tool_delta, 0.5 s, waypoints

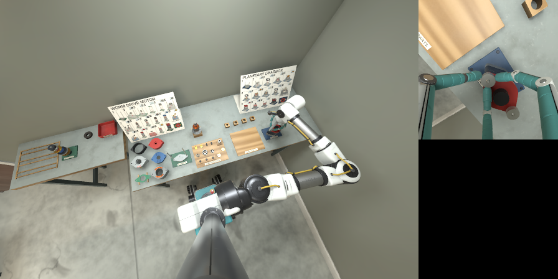R 441 908 432, 0 100 0, 74 0 67, 24, tips 0 -19 198, 13 12 198, -17 8 199. Base. Camera 1009, -1 93 36, 100 1 0

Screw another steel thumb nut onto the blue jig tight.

R501500498500501362494t500502500i500499500m505499498 B500500500
